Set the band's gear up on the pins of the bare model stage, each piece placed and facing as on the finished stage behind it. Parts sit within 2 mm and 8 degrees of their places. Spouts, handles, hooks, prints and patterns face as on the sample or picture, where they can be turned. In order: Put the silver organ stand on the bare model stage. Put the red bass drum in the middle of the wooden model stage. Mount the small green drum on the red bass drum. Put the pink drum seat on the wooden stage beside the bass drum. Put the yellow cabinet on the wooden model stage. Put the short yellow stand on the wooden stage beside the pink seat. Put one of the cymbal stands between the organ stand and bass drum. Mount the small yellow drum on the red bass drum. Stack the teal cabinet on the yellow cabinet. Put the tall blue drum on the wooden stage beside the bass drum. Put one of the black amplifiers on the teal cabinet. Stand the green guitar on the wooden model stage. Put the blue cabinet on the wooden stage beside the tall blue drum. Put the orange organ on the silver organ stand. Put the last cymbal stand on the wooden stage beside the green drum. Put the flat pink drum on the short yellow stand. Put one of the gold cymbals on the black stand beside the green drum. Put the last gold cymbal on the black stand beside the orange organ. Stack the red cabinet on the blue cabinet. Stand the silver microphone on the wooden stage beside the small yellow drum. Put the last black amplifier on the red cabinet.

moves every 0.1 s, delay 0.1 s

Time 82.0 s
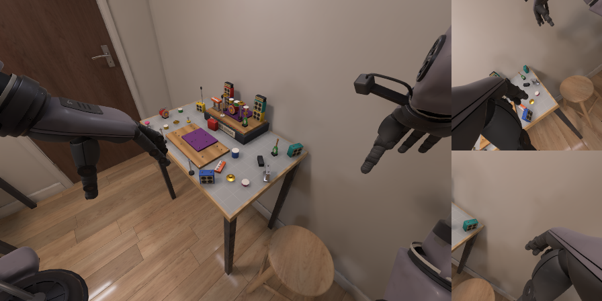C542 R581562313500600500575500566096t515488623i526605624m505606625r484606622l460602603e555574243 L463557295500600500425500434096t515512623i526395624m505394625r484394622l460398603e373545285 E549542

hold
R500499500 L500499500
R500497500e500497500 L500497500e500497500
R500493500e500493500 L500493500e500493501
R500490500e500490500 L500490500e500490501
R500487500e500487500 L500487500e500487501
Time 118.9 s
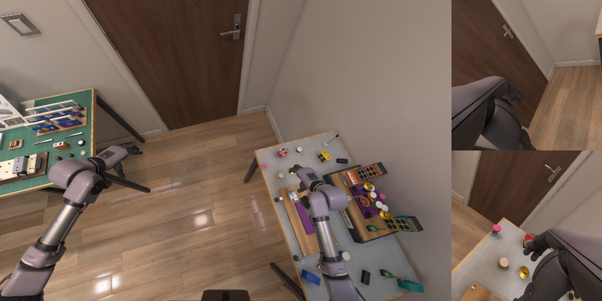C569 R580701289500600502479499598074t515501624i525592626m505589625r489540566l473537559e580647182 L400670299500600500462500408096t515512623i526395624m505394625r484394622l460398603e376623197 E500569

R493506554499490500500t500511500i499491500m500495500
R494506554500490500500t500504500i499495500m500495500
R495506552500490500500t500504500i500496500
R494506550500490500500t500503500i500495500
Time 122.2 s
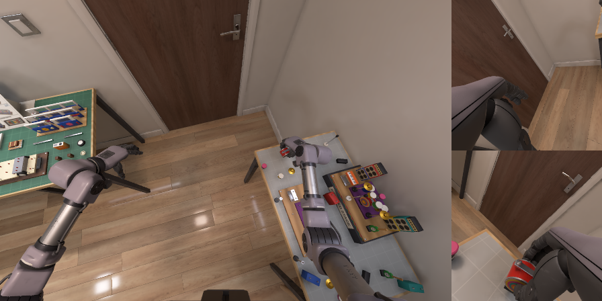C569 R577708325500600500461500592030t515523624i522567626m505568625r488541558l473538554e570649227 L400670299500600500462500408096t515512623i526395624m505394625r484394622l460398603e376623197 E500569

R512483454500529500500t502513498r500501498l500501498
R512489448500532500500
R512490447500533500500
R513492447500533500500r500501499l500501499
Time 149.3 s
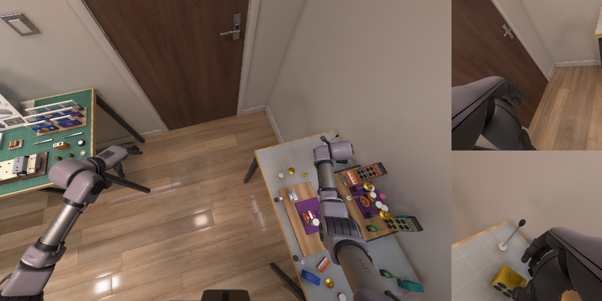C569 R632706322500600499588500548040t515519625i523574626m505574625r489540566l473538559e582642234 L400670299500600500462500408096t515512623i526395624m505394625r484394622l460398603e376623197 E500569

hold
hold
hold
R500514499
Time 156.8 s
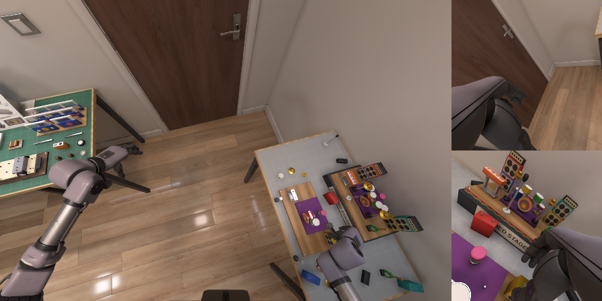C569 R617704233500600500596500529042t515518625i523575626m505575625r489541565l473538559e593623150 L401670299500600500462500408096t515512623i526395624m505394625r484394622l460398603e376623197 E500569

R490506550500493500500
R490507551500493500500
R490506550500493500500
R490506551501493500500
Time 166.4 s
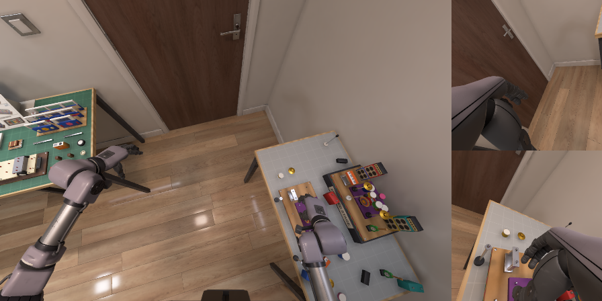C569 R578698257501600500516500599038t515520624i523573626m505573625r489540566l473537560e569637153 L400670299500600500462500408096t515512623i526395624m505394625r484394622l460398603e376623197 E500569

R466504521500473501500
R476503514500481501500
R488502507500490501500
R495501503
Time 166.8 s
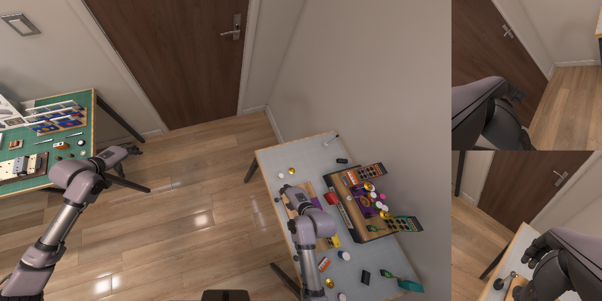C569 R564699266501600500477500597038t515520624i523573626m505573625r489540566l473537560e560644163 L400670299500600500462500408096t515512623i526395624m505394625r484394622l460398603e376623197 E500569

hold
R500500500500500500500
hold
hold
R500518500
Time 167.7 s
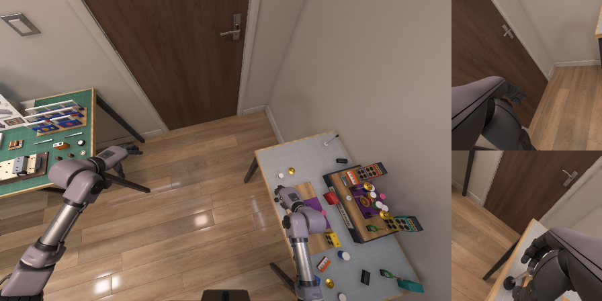C569 R563715267500600500474500597038t515520624i523573626m505573625r489540566l473537560e559646166 L400670299500600500462500408096t515512623i526395624m505394625r484394622l460398603e376623197 E500569

R500524500500500500500t500504500
R500513500t500506500i499494500m500495500
R500507500t500505500i499494500m500495500
Rt500505500i499494500m500495500
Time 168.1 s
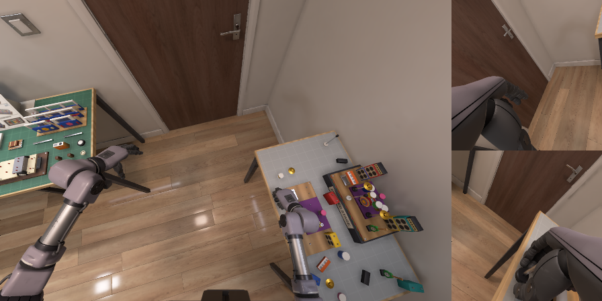C569 R563724267500600500474500597026t515525625i522565626m505567625r489540566l473537560e558647170 L400670299500600500462500408096t515512623i526395624m505394625r484394622l460398603e376623197 E500569

Rt500506500i499494500m500495500
Rt499506499i499494499m500495500
Rt499502499i500498499m500495500
R500502500m500495500
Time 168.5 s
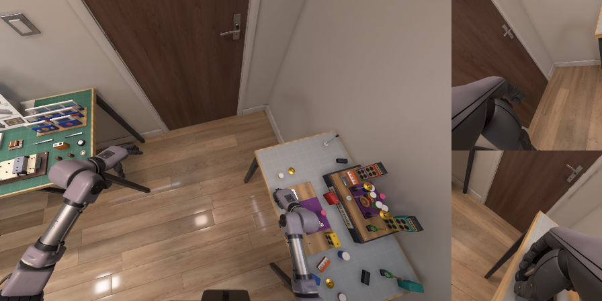C569 R563724267500600500474500597019t515527625i522561626m505561625r489540566l473537560e558647170 L400670299500600500462500408096t515512623i526395624m505394625r484394622l460398603e376623197 E500569

Rt500508498i500496499m500499499l500500499
Rt501514497i499493498m500498498r500500498l500500498
Rt501518496i499492498m500496497r500500497l500500497
R500499500r500500497
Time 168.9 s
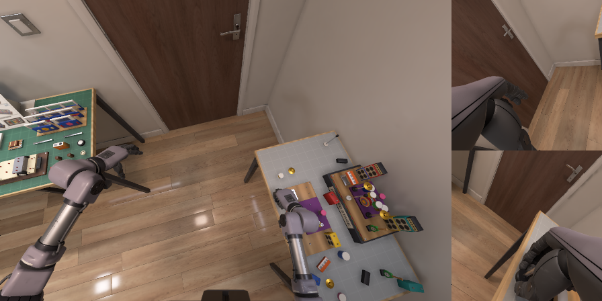C569 R563724267500600500474500597017t515528624i522560625m505560625r489541564l473537558e558647170 L400670299500600500462500408096t515512623i526395624m505394625r484394622l460398603e376623197 E500569

R500487500m500495498r500500497l500500498
R501474500500501500500t502514496i499491497r500500497l500500498
R505465498500503500500r500500497l500500498
R512463497500507500500
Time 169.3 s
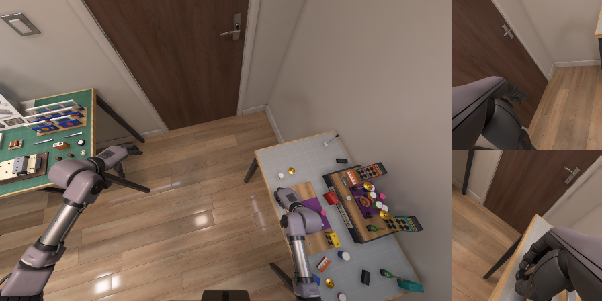C569 R563717267500600500475500597017t515529624i522561626m505560625r489541560l473537555e558647168 L400670299500600500462500408096t515512623i526395624m505394625r484394622l460398603e376623197 E500569

R527467494500515500500r500501497l500501498
R541474491500524500500
R548486489500528500500
R547497490500527500500r500501498l500501498
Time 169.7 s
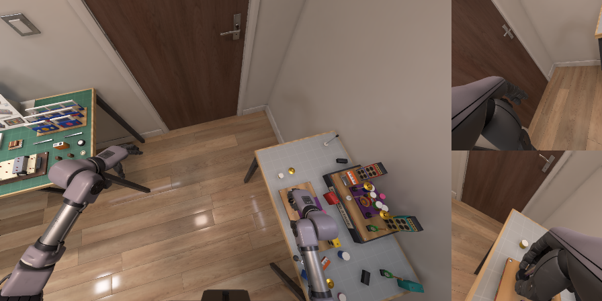C569 R576704263500600500501500600017t515529624i522560626m505560625r488541557l473538553e567642161 L400670299500600500462500408096t515512623i526395624m505394625r484394622l460398603e376623197 E500569

R534512493500519500500
R519523496500511499500
R507528498500506499500
R501526499r500501500l500501499
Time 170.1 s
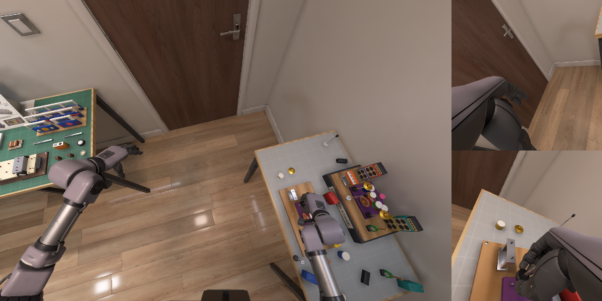C569 R589710261500600500525500597017t515529624i522560626m505560625r488542556l472539552e577639159 L400670299500600500462500408096t515512623i526395624m505394625r484394622l460398603e376623197 E500569

R500516499
hold
hold
hold
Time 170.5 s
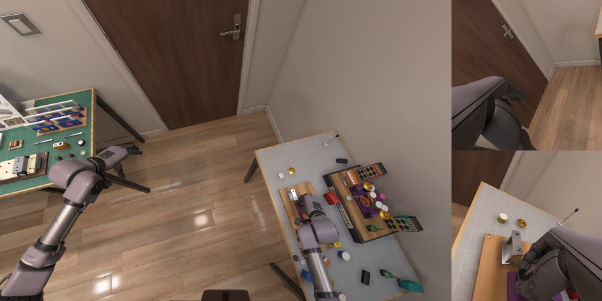C569 R589716261500600500526500596017t515529624i522560626m505560625r488543556l472540551e573641161 L400670299500600500462500408096t515512623i526395624m505394625r484394622l460398603e376623197 E500569

hold
R499502500
R499503499
R500504499
R500504499
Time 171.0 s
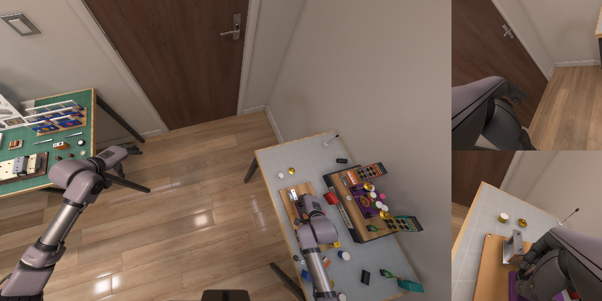C569 R588717260500600500526500596017t515529624i522560626m505560625r488543556l472540551e573641161 L400670299500600500462500408096t515512623i526395624m505394625r484394622l460398603e376623197 E500569

R500504500
R500500500
hold
hold
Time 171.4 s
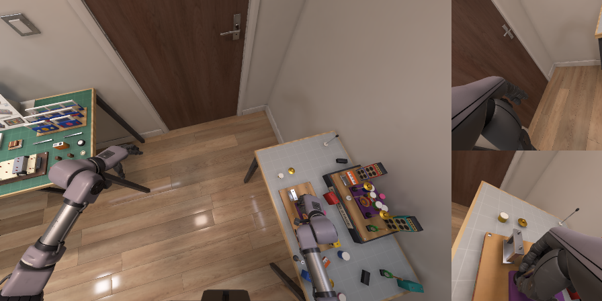C569 R588717260500600500526500596008t515534623i521555624m505558624r488543556l472540551e573641161 L400670299500600500462500408096t515512623i526395624m505394625r484394622l460398603e376623197 E500569

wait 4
R500499499
R500498499
R500498500t501509498
Rt501506499i500497499m500498499
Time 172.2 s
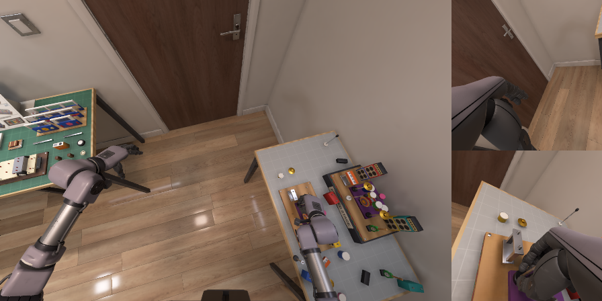C569 R589716260500600500526500596007t515535623i521556625m505558624r488543556l472540551e573641161 L400670299500600500462500408096t515512623i526395624m505394625r484394622l460398603e376623197 E500569

Rt501504499
Rt501503499
hold
hold
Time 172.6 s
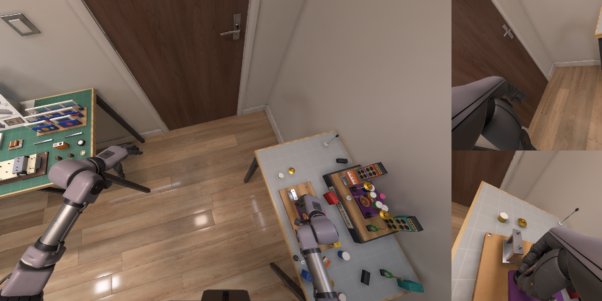C569 R589716260500600500526500596004t515536623i521554624m505556623r488543556l472540551e573641161 L400670299500600500462500408096t515512623i526395624m505394625r484394622l460398603e376623197 E500569

Rt501502499i500501500m500502500r500499501l500500501
Rt500495500i501509501m500508501r500498504l500499504
Rt500487501i501516501m500515502r500500506l501497506
Rt500484502i502517502m500515502r500498508l500499505
Ri501511501r500498507l500499505
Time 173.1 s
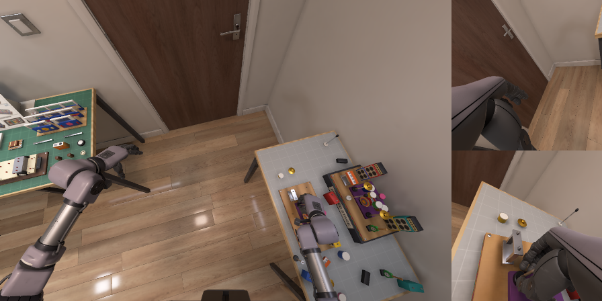C569 R589716260500600500526500596018t515531623i522563625m505565624r488542559l473538555e573641161 L400670299500600500462500408096t515512623i526395624m505394625r484394622l460398603e376623197 E500569

hold
hold
hold
hold
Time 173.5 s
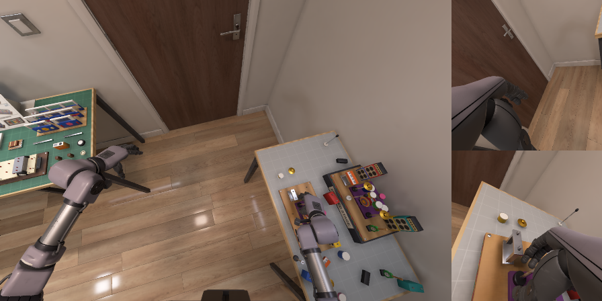C569 R589716260500600500526500596039t515520625i523574626m505574626r489540566l473537559e573641161 L400670299500600500462500408096t515512623i526395624m505394625r484394622l460398603e376623197 E500569

hold
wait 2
R500485500t500499500i500501500m500501500
R500470500
R500459500
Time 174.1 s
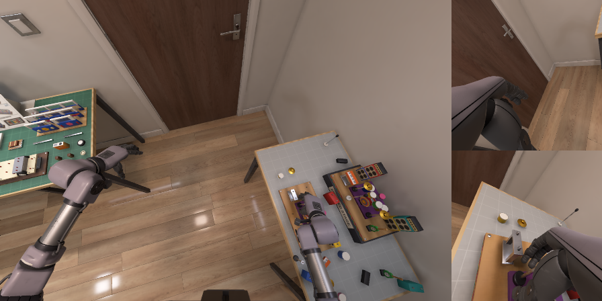C569 R588714260500600500526500596040t515519625i523574626m505574626r489540566l473537560e574640160 L400670299500600500462500408096t515512623i526395624m505394625r484394622l460398603e376623197 E500569

R499458500
R498465504
R496477509
R490491522
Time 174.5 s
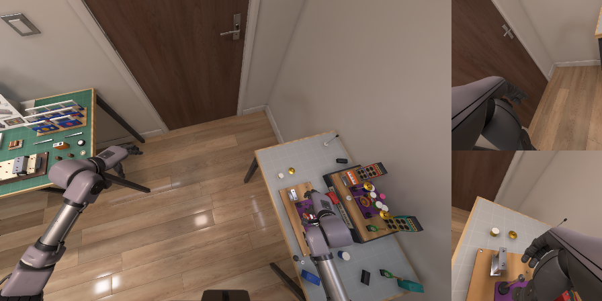C569 R588697261500600500526500596041t515519625i523575626m505575626r489540566l473537560e581636157 L401670299500600500462500408096t515512623i526395624m505394625r484394622l460398603e376623197 E500569

R485503533
R481513541
R480519543
R480523542
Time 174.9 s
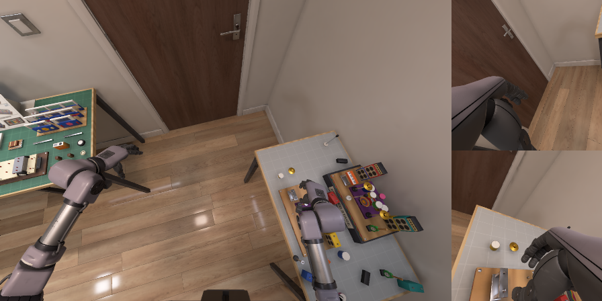C569 R583697273500600500526500596041t515519625i523575626m505575626r489540566l473537560e570645169 L400670299500600500462500408096t515512623i526395624m505394625r484394622l460398603e376623197 E500569

R481524540
R482527538
R484529534
R488527524
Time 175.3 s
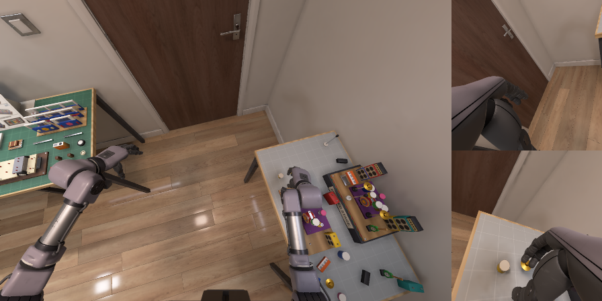C569 R575708291500600500526500596041t515519625i523575626m505575626r489540566l473537560e556653187 L400670299500600500462500408096t515512623i526395624m505394625r484394622l460398603e376623197 E500569

R493522514
R498512505
R500504502
hold
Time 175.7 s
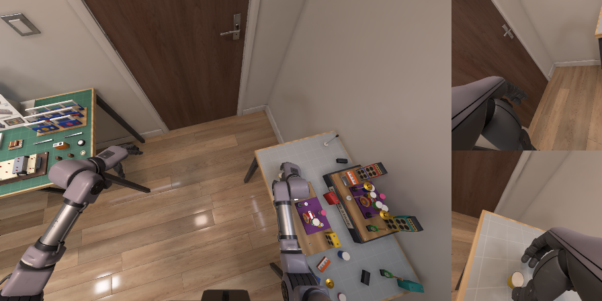C569 R571717298500600500526500596041t515519625i523575626m505575626r489540566l473537560e552654196 L400670299500600500462500408096t515512623i526395624m505394625r484394622l460398603e376623197 E500569

hold
R500509499
R501518498t500503500i500497500m500498500
R501517498t500506500i499494500m500494500
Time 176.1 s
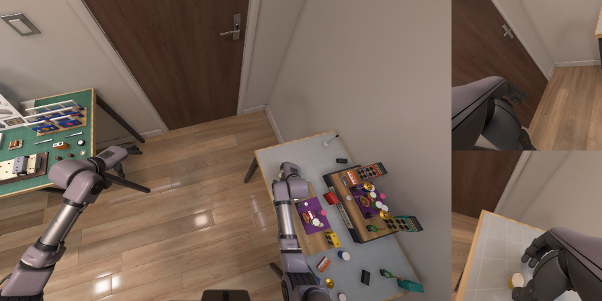C569 R571718298500600500526500596041t515519625i523575626m505575626r489540566l473537560e552654196 L400670299500600500462500408096t515512623i526395624m505394625r484394622l460398603e376623197 E500569

R500511499t500506500i499494500
R500507500t500505500i499493500m500494500
R500505500t500505500i499493500m500494500
Rt500505500i499493500m500494500
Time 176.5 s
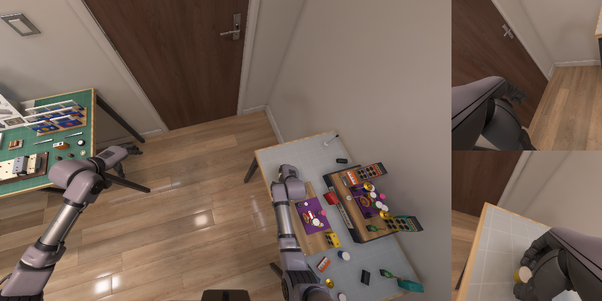C569 R571724298500600500526500596028t515525625i522568626m505569626r489540566l473537560e552654197 L400670299500600500462500408096t515512623i526395624m505394625r484394622l460398603e376623197 E500569

Rt500505500i499493500m500494500
Rt500501499i500498499m500494499
Rt500504499i500495499m500498499
Rt501510497i500494498m500498498r500500498l500500499
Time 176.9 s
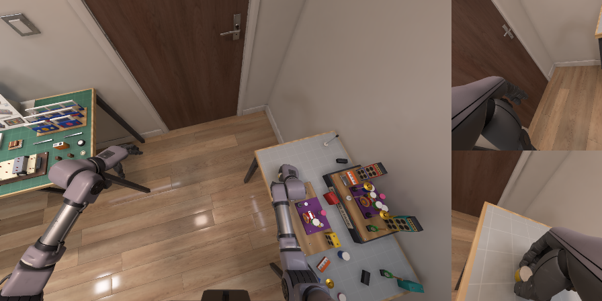C569 R572724298500600500526500596021t515526625i522563626m505562626r489540566l473537560e552654197 L400670299500600500462500408096t515512623i526395624m505394625r484394622l460398603e376623197 E500569

Rt501514497i499493498m500497498r500500497l500500497
Ri499493498r500500497
Ri499492498m500495499r500500497l500500497
R500499500r500500497
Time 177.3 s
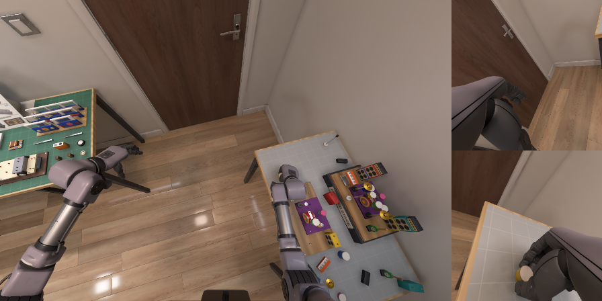C569 R572724298500600500526500596019t515528624i522562626m505562625r489540564l473537557e552654197 L400670299500600500462500408096t515512623i526395624m505394625r484394622l460398603e376623197 E500569

R500489500t502513497m500495498r500500497l500500498
R500477499r500500497l500500498
R502469495500501500500i499492497r500501497l500501498
R505466489500502500500
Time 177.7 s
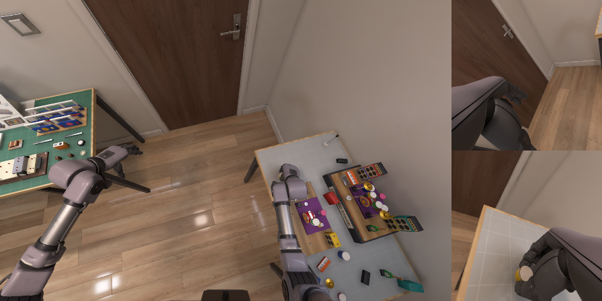C569 R572720297500600500526500596019t515528625i522562626m505562625r489540560l473537554e552654196 L400670299500600500462500408096t515512623i526395624m505394625r484394622l460398603e376623197 E500569

R511467478500504500500r500501498l500501498
R516469468500507500500
R519474461500509501500
R520476459500509501500r500501499l500501499
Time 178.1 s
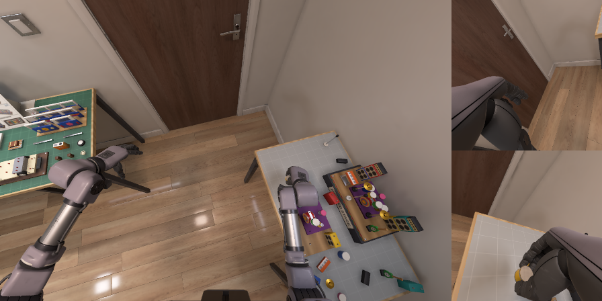C569 R576706289500600500532500595019t515528625i522562626m505562625r488541557l473539552e555652185 L400670299500600500462500408096t515512623i526395624m505394625r484394622l460398603e376623197 E500569

R521478458499509500500
R520479458499509500500
R520481459500509500500
R521483458500509500500
